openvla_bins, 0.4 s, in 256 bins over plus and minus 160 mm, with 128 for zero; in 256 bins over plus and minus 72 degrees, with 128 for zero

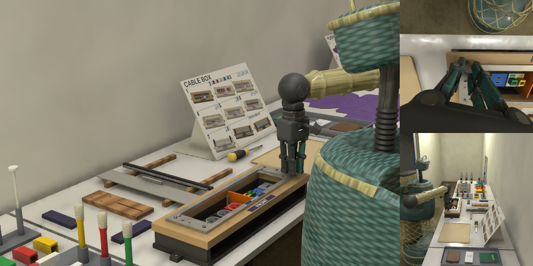R 265 97 1659, 3 95 30, -80 20 -56, 17. Base. Camera 698, -2 -95 -30

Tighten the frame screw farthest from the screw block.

131 126 133 126 53 105 40 128 128 128
